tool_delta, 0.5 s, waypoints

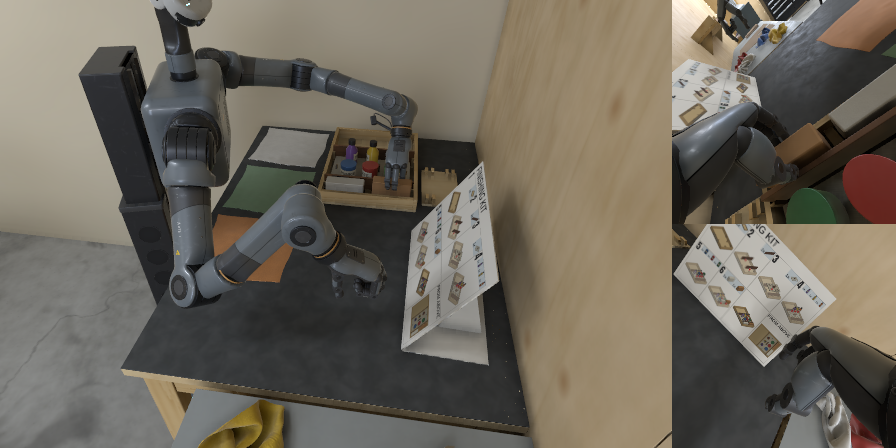R 53 667 588, -1 100 0, 100 1 3, 39, tips 17 9 124, 27 84 125, 6 44 75, -13 40 67. L 181 773 1135, 2 100 1, 15 -1 99, 35, tips 16 -20 124, 26 -71 124, 6 -71 125, -14 -43 56. Base. Camera 1679, 1 64 77, 100 -1 0

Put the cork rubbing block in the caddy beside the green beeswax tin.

R500500500500500500501t500499500i500500500m500500499r500500500 L500500500500500500502t500501500i500499500m500499500r500500500 B500500500
